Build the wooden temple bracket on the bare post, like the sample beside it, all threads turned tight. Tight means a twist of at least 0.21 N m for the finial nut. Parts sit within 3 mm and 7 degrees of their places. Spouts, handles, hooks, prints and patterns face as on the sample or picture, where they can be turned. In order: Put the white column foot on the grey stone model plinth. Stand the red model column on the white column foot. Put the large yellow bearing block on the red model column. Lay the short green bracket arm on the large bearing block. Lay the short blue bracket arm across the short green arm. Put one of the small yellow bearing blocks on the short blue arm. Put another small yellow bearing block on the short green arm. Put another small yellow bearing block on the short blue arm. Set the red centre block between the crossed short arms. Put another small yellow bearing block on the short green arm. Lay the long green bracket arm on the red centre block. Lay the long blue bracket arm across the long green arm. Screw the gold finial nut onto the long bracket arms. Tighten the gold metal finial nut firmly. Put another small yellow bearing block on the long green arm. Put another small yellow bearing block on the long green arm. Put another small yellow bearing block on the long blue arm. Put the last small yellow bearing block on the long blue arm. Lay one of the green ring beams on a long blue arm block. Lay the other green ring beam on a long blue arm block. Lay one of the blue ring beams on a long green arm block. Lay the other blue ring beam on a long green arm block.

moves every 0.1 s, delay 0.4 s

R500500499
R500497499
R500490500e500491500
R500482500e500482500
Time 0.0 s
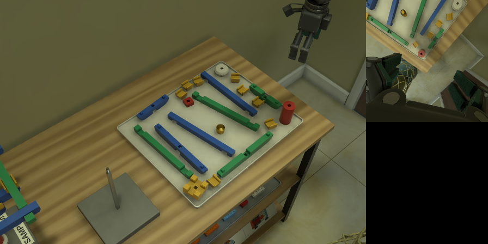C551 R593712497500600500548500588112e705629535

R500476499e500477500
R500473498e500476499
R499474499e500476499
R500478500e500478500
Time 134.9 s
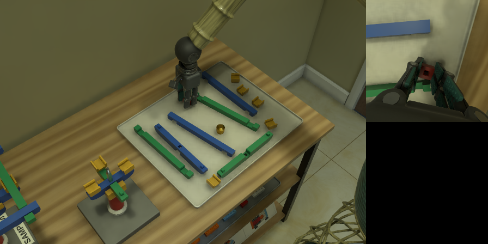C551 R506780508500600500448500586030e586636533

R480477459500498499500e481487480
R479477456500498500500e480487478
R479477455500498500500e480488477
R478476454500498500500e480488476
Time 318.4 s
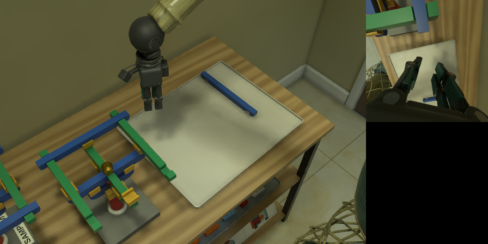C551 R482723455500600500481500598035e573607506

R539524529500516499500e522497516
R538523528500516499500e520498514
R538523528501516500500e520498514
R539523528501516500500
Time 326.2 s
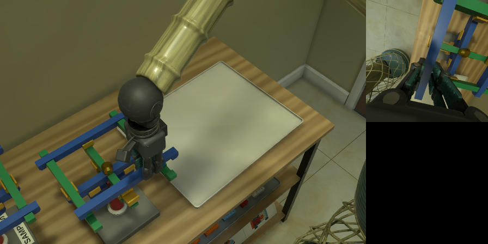C551 R482709388500600501437500578020e555602471

R500501500
hold
hold
hold
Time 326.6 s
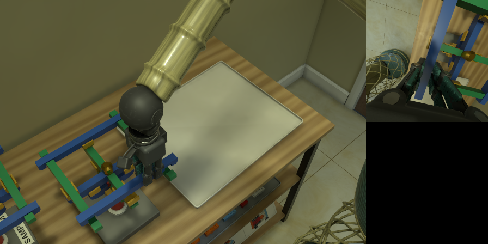C551 R482714388500600500436500577020e554605470

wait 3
R500500500
hold
hold
R500501500
R501503500
R501505500500499500500
R500505500
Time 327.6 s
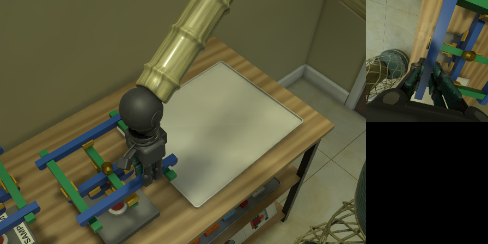C551 R482715388500600500437500577020e554605470

R500505500
R500505500
R500505500
R500505500
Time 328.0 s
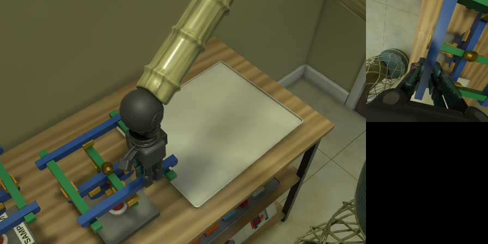C551 R482716388500600500436500577020e553605470

R500505500e498505501
R500505499
R500505500
R501505500
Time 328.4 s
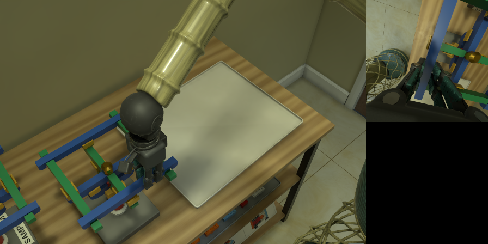C551 R482719388500600500436500577020e553606470

R501505500
R500505499
R500504499
hold
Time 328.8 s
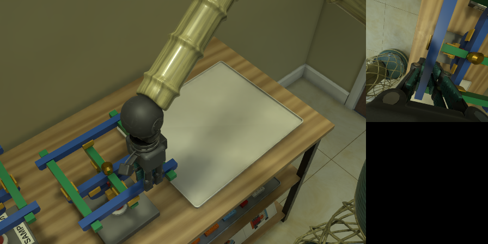C551 R482721388500600500436500577020e552608470

hold
hold
hold
hold
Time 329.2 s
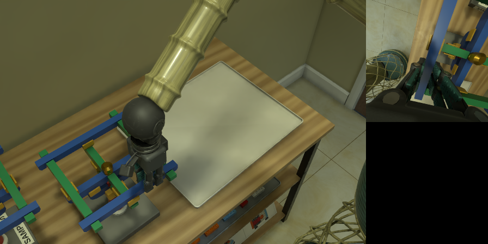C551 R482722388499600500436500577020e552608470

R500502500
R500500500501500499510
R500500500501500499507
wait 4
R500491499
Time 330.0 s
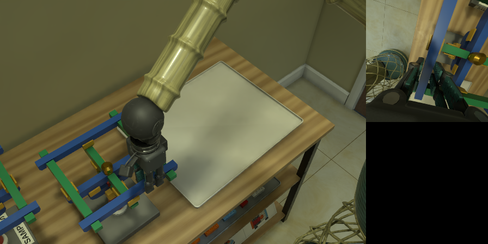C551 R482722388500600500436500577029e552608470

R501481499e505493503
R502469500e509488505
R504462500e513483505
R509459499e516479505
R515460498500500500534e517478506
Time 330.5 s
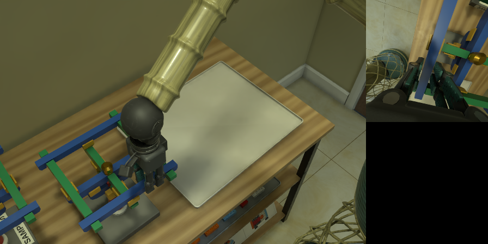C551 R482721388500600501436500577027e552608469

R521465498e518479507
R523470497
R520478498
R514486499
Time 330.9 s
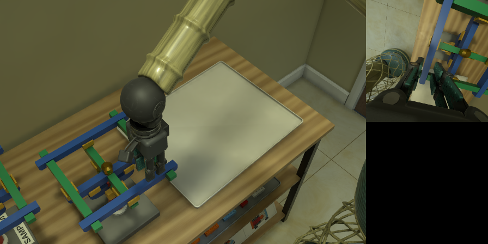C551 R484706388500600501436500577027e557601472

R507493499
hold
hold
hold
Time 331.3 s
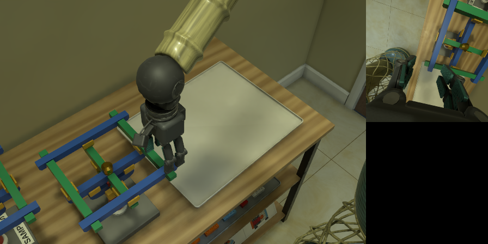C551 R493693387499600501436499577061e565592474

hold
hold
hold
hold
